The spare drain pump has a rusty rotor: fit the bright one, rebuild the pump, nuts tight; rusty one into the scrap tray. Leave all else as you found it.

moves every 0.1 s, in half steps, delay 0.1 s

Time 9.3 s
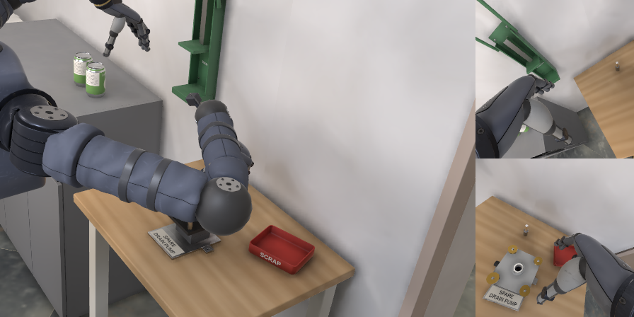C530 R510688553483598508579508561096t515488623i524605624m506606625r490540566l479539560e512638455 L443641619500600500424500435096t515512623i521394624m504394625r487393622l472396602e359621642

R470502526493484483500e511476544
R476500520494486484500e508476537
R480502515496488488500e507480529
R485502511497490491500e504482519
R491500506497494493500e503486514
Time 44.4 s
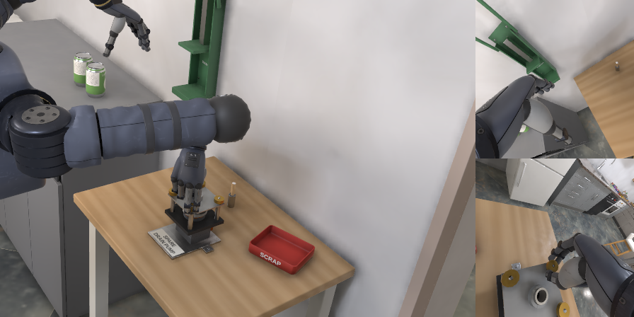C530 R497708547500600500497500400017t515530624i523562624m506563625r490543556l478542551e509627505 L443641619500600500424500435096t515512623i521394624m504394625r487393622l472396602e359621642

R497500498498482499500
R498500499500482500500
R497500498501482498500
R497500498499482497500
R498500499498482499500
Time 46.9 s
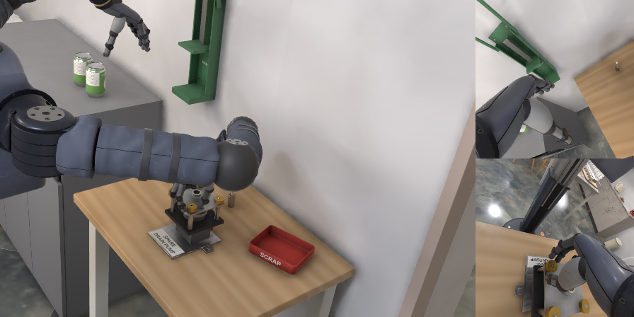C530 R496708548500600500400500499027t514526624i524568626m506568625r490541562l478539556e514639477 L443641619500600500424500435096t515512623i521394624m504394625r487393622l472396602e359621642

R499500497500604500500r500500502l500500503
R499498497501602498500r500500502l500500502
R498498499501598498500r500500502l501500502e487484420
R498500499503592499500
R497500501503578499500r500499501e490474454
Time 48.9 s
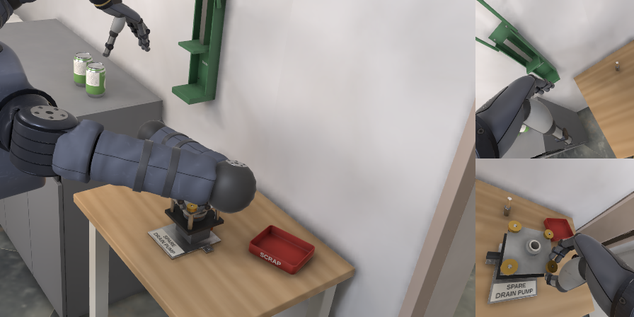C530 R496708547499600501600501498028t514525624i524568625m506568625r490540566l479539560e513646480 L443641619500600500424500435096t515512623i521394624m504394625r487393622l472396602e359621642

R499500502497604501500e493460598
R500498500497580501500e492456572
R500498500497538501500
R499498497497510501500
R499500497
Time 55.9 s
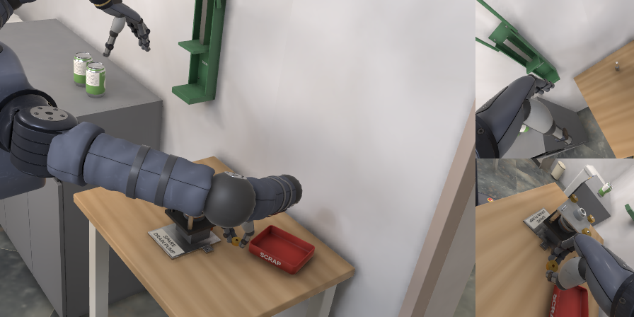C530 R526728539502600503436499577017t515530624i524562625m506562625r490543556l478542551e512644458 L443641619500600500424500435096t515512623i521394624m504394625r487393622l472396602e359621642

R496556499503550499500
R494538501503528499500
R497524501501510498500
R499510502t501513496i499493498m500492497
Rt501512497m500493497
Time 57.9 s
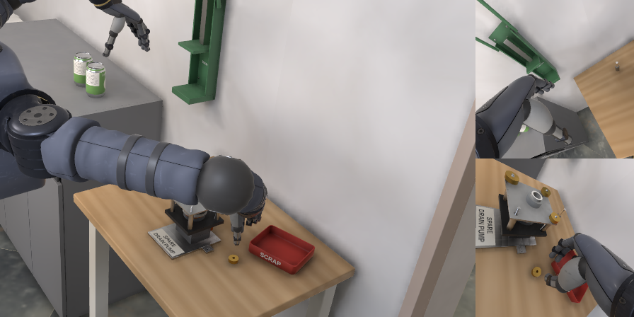C530 R525718539503600503507497600032t514523624i524570625m506570625r490540563l478540556e510628448 L443641619500600500424500435096t515512623i521394624m504394625r487393622l472396602e359621642

R495450504499542504500r500500502e488508468
R492446512501550503500r500501501l500500502e491524474
R491446516499556502500r500501501e497522486
R490452522499564502500
R484464530501574503500
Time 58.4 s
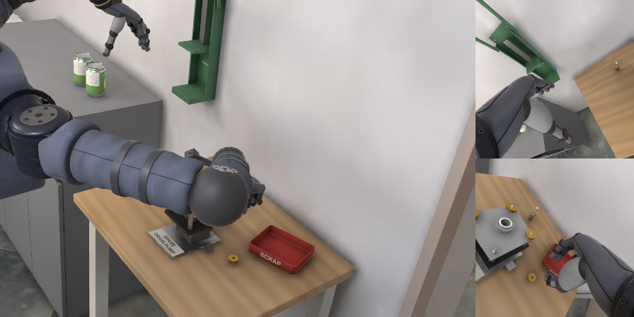C530 R523704541502600502551497586032t514523624i523570625m507570625r490540566l478540559e508629442 L443641618500600500424500435096t515512623i521394624m504394625r487393622l472396602e359621642

R477474537502580501500l501499501
R472482544501588503500e530498615
R469490549499594502500e528492643
R464498555499596502500e515504661
R460506562499596502500e499520667
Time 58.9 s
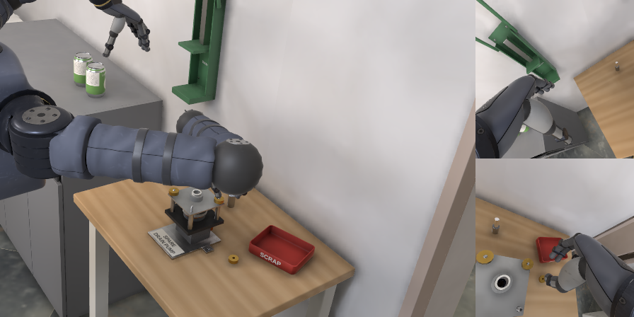C530 R516698552502600502597498523032t514523624i523570625m507570625r490540566l479539560e514630466 L443641618500600500424500435096t515512623i521394624m504394625r487393622l472396602e359621642

R456512564498596503500e481526664
R456514564498596503500e466502659
R456512564498596503500e449470652 Le497498501
R458508561499592502500e437458637
R464506553500578500500e445484598
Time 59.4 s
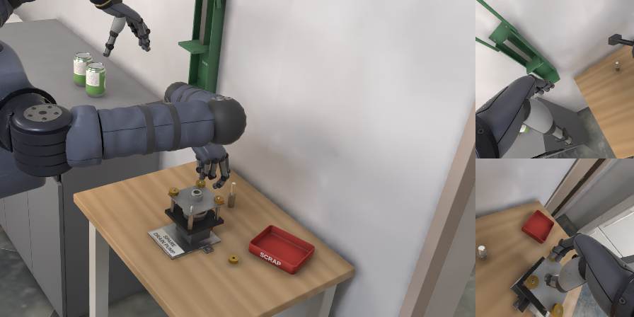C530 R503701571500600500572500431032t514523624i523570625m507570625r490540566l479539560e504628516 L443641619500600500424500435096t515512623i521394624m504394625r487393622l472396602e359621642

R474504541500558500500e460510562
R488504518501532503500e481510528
Re497506505
hold
R501500498
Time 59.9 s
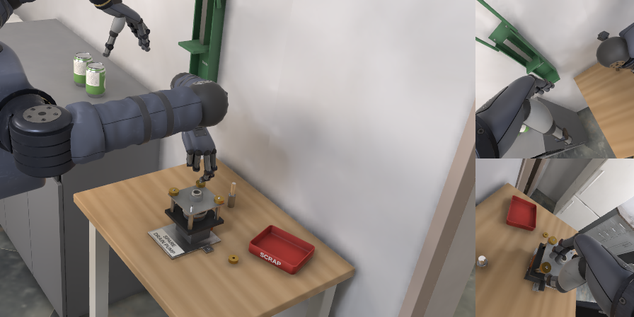C530 R500702576500600500550500414032t514523624i523570625m507570625r490540566l479539560e498630525 L443641619500600500424500435096t515512623i521394624m504394625r487393622l472396602e359621642

R502504501t501501500i500501500m500499500
R503520499t501507499i500498500m500496499r500500499l500500499
R502534497t501501500i500501500m500499500r500500501
R501532498t501508499i500496500m500496499r500500499
R500524500t500498500i500500501m500502500r500500501
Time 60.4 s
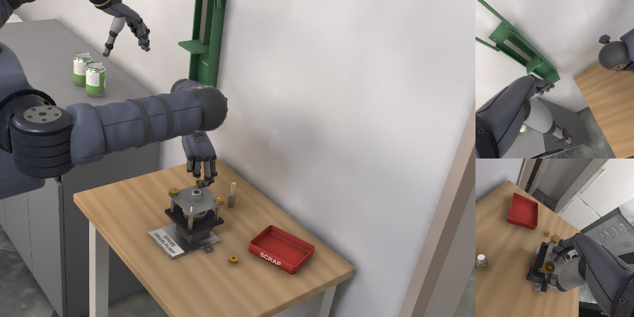C530 R500707576499600500551500414027t515527624i523569625m507567625r490540566l479539559e498632524 L443641619500600500424500435096t515512623i521394624m504394625r487393622l472396602e359621642

hold
Rt499496501i500501500l500500501
hold
hold
R501500498500498500500t500505500i500495500m500496500
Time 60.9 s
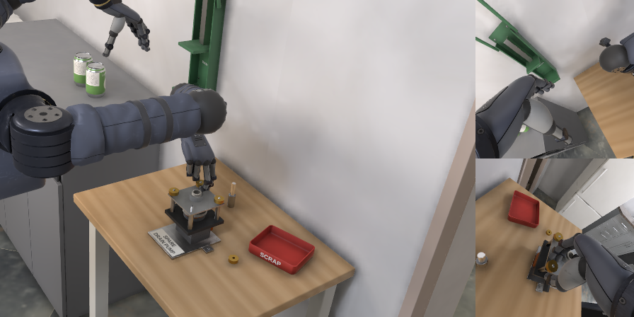C530 R500709576500600500551500414030t515524625i523569625m507569625r490540567l479539560e498634525 L443641619500600500424500435096t515512623i521394624m504394625r487393622l472396602e359621642

R501500498500494500500t500506500
R500500500500490500500t500506500i500495500m500496500
R500500500500480500500t500500499i500496500m500496500
R500500500501448498500t500504499i500498500m500499500r500500499l500500499e510476485
R501500498501414498500t501513496i499495498m500496498r500500497l500501498
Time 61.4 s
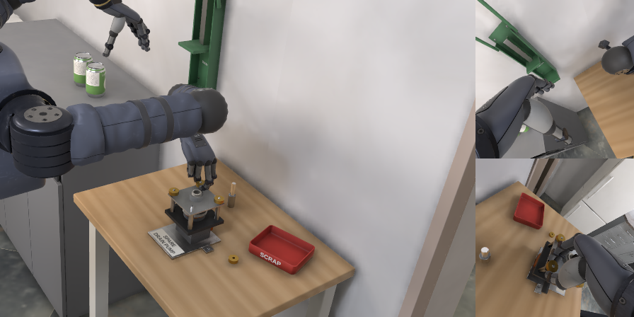C530 R500709576500600500568500427021t515528624i523563626m506564625r490540566l479539560e499631523 L443641619500600500424500435096t515512623i521394624m504394625r487393622l472396602e359621642

R501500498500398500500t501522493i499491496m499493496l501500497e524462461
R498500499500396500500t501524492i499490496m499491496r500500497l501501497
R501498498500396500500t500525491i499489496m500490496r500500497e528464442
R501498498500396500500t501527490i498488496m500489496r500500497l501500498
R503498499500396500500t501528489i497487496m500488495r500500497l500500498e529470423
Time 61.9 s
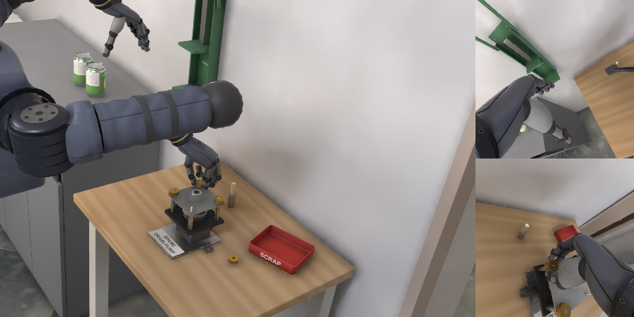C530 R500709576500600500600500506016t517531624i524562625m506563624r490540562l479540556e505624513 L443642619500600500424500435096t515512623i521394624m504394625r487393622l472396602e359621642

R503498499502396501500r500500497l500500498
R503498499502396501500l500500498e529502406
R503500499502396501500t500526489i498487495m500489495r500501497l500501498
R503500499502398501500t499524490l500501498e507478444
R503500499500404500500t499523491i498488496m500490496
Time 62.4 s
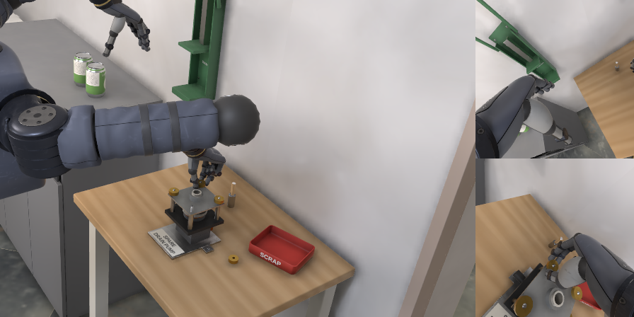C530 R500709576500600499550501587016t517532624i524562625m506563624r490541558l479540553e512620491 L443641618500600500424500435096t515512623i521394624m504394625r487393622l472396602e359621642

R502500501503432499500t499522492r499501499l500501499e487446508
R503498502503462499500t500522491m500488495l500501499
R503500502500478500500m500489495
R503500502499482502500t499516494i499491497m500492497r500501499e485468526
R503498502499482502500t499518494e489480519
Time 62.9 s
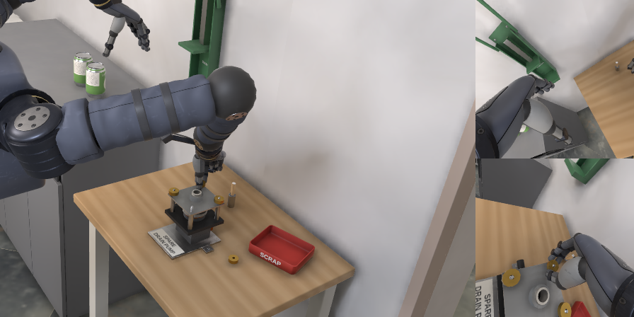C530 R500709576500600500501500600017t516531624i524562625m505564624r490542557l478542551e508607494 L443641619500600500424500435096t515512623i521394624m504394625r487393622l472396602e359621642

R504500501501482498500t499517494r500501499
R503498502501480498500t499521493i498490497m500491497e508516488
R503500502500480500500t500524491i498489496m500490496e520542468
R503500502500480500500t500527489i497487495m500488495r500501500
R503500502500480500500
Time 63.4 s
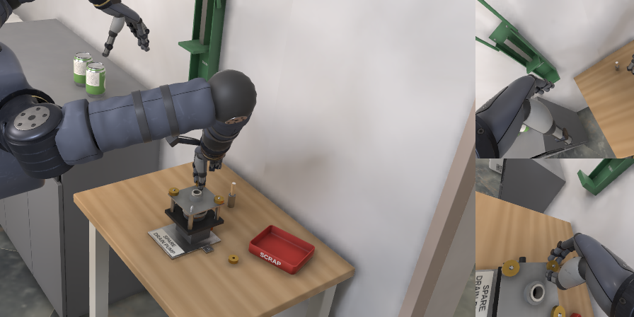C530 R500709576500600500483500599016t515531624i524561625m505563624r490543556l478542551e511613490 L443641618500600500424500435096t515512623i521394624m504394625r487393622l472396602e359621642

R503500502500470500500i498488495m500489495
R503500502500452500500
R504498501500438500500e509578487
R504500501500428500500t500525490i497490496
R503500502500412500500
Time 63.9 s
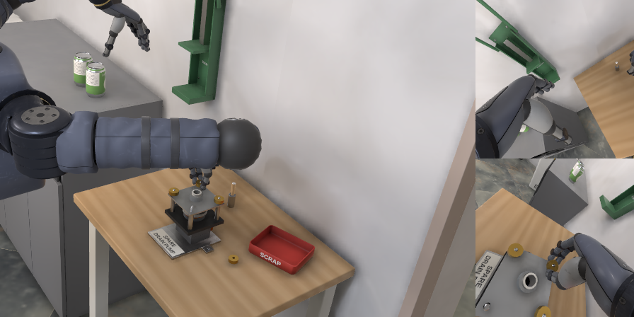C530 R500709576501600500440501580016t516532624i524561624m505563624r490543556l478542551e514632485 L443641618500600500424500435096t515512623i521394624m504394625r487393622l472396602e359621642

R503500502500400500500e487544571
R502500504499396502500t500526490i498486495
R502500504499394502500
R501500503500394500500e462510605
R499500502498394499500
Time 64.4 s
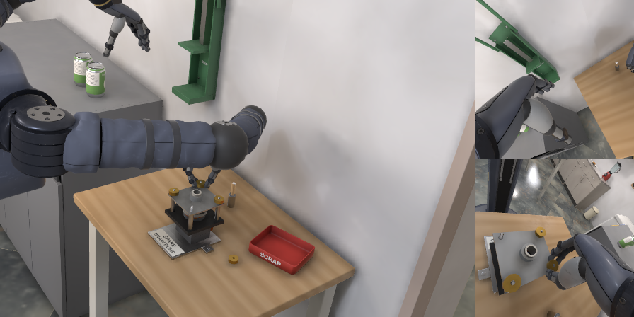C530 R500709576500600501400500495016t516532624i525562625m505563624r490543556l478542551e507640508 L443641618500600500424500435096t515512623i521394624m504394625r487393622l472396602e359621642

R499500502498394499500
R499500502498394499500e452500581
R497500501498394499500t499525491
R497500501497402498500
R498500499497418498500e477484533
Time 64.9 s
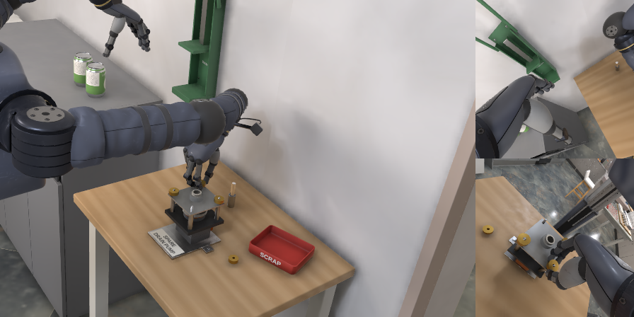C530 R500709576499600501440501420016t515532624i525561624m505563624r490543556l478542551e498640524 L443641619500600500424500435096t515512623i521394624m504394625r487393622l472396602e359621642

R498500499498432499500t500524491i497488496
R497500498498440499500e498502503
R498500499498462499500t500522491i497489496m501490495e501516498
R498500499498486499500t500522492m501490496
Rt499521492i498489496
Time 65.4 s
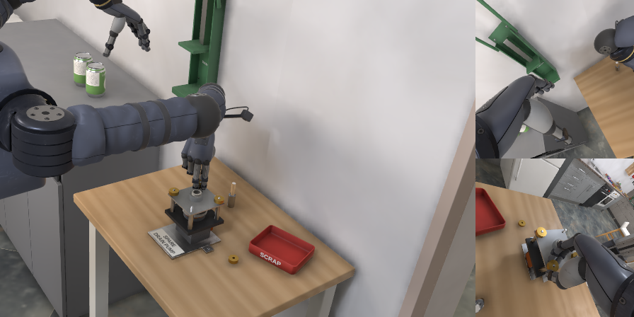C530 R500709576500600500487500401016t515532624i524562625m506564624r490543556l478542551e495638528 L443641619500600500424500435096t515512623i521394624m504394625r487393622l472396602e359621642

Rt500520493i498490497m500491497
Rt499513496i499493498m500494498
R498500499500510500500t500505499i499498499m500498499
R498500499500524500500t500499500i500501500m500500499
R498500499500554500500t500498500i500502500m500502500
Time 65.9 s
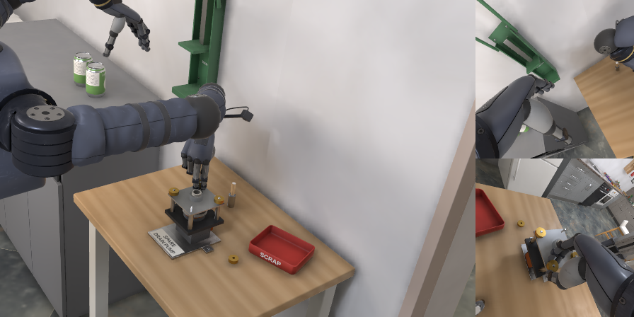C530 R500709576500600500479500402019t514530624i524563625m507565624r490543556l478542551e495639528 L443641619500600500424500435096t515512623i521394624m504394625r487393622l472396602e359621642

R498500499500586500500t500497500i500503500m500503500
R501500498500602500500i499502500m500503500
R501500498500604500500m500501500e532512454
R502500497500604500500m500499500
R501500498502604501500e547506418
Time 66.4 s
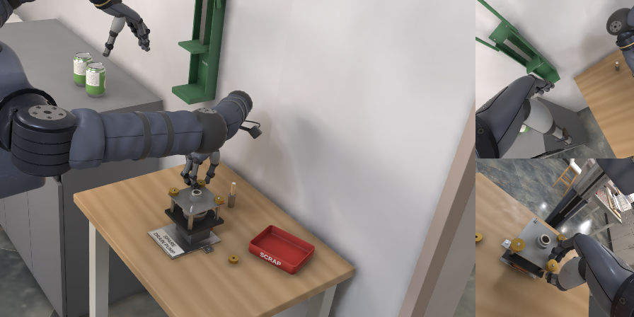C530 R500709576501600500415500447025t514527624i523566625m507568624r490543556l478542551e499644522 L443641619500600500424500435096t515512623i521394624m504394625r487393622l472396602e359621642

R501498498502604501500t500498500r500499502l500499501
R501498498500604500500e542500397
R501500498500604500500i500501500m500501500l500500502
R500500500503604499500r500500502l500500501e528488396
R498500499503602499500t501500500l501500502
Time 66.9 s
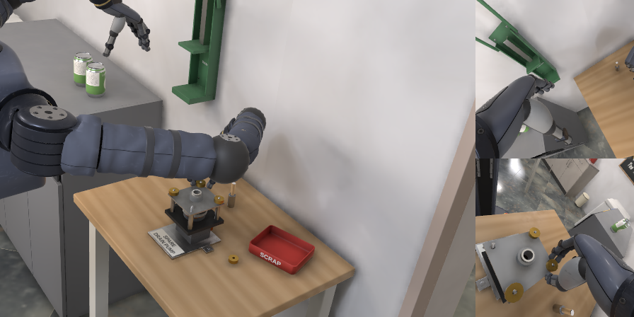C530 R500709576500600499409501542027t514525624i523567625m507567624r490542558l478541553e511644497 L443641619500600500424500435096t515512623i521394624m504394625r487393622l472396602e359621642

R498498499503600499500r500499503l500500502e515462425
R498498499503584499500i500501500m500500501r500498503e510446451
R498500499502564501500l500500502
R500500500500556500500m500501500r500499503
R500500500500554500500m500501500l501498503
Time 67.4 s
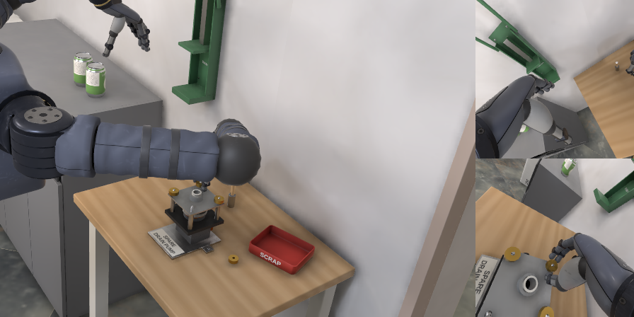C530 R500709576500600500470501595028t515525624i523568625m507568625r490540562l478541556e514632480 L443641619500600500424500435096t515512623i521394624m504394625r487393622l472396602e359621642

R498500499500552500500r500500502l501498503e499472497
R496500499499552502500r500500502l501499503e501510491
R498500499500552500500r500500502e502534487 Le500500500
R503500499500554500500
R502500501500568500500
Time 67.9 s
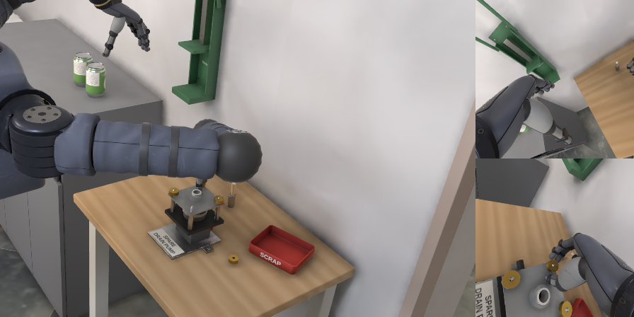C530 R500709576500600499519501598028t515525624i523568625m507568625r490540566l479539559e514633478 L443641618500600500424500435096t515512623i521394624m504394625r487393622l472396602e359621642

R501500503500582500500
R501498503501594498500
R501500503501602498500e490522571
R499500502500604500500
R500500500497604501500
